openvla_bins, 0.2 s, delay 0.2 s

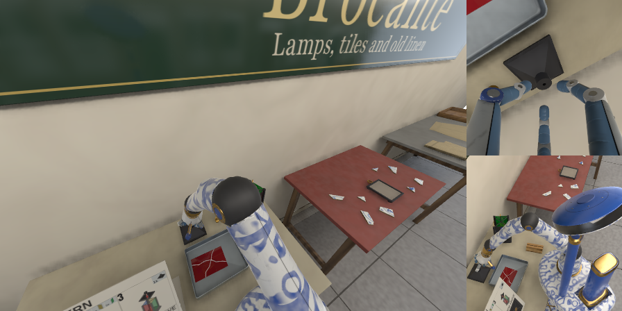R -209 326 777, -26 58 77, -82 -56 15, 48, tips 0 -32 147, 28 16 147, -28 16 146. Base. Camera 826, 0 -81 -58

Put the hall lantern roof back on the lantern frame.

124 132 136 109 138 114 86 128 128 128 128 128 128 128 128 128 128 128 128
